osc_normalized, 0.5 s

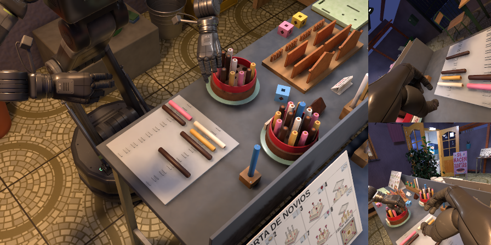R 411 -247 1157, -15 78 -61, 88 39 28, 24, tips 15 27 124, 23 66 126, 7 66 125, -10 40 66, -21 39 60. L 462 99 963, 32 -10 -94, -61 74 -29, 11, tips 15 -28 125, 15 -65 126, 6 -44 74, -10 -40 66, -21 -39 60. Base. Camera 1104 -602 1932, -45 42 -79, 68 73 0

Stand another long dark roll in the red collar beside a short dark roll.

[0.000, -0.002, -0.001, 0.000, 0.000, 0.000, 0.50, 0.000, 0.000, 0.000, 0.000, 0.000, 0.000, 0.000, 0.000, 0.000, 0.000, 0.000, 0.000, 0.000, 0.000, 0.000, 0.136, -0.492, -0.348, 0.472, -0.449, -0.435, 0.77, 0.000, 0.000, 0.000, 0.000, 0.000, 0.000, 0.000, 0.000, 0.000, 0.000, 0.000, 0.000, 0.000, 0.000, 0.000, 0.000, 0.000, 0.000]
